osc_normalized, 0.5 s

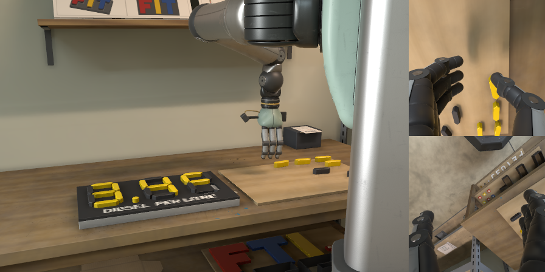R 397 -145 277, 0 0 -100, 0 100 0, 126, tips 0 -75 145, 23 74 147, 0 74 147, -23 74 147. L 578 307 78, -1 1 -100, 93 38 0, 40, tips 0 30 145, 23 -28 147, 0 -28 147, -23 -28 147. Base. Camera -683 144 425, 93 28 -23, 29 -96 -1

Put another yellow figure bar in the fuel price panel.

[0.001, -0.006, -0.001, 0.000, 0.000, 0.000, -1.00, 0.000, 0.000, 0.000, 0.000, 0.000, 0.000, 0.000, 0.000, 0.000, 0.000, 0.000, 0.000, 0.357, -0.231, -0.115, -0.004, -0.003, 0.476, 0.37, 0.000, 0.000, 0.000, 0.000, 0.000, 0.000, 0.000, 0.000, 0.000, 0.000, 0.000, 0.000, 0.000, 0.000, 0.000]
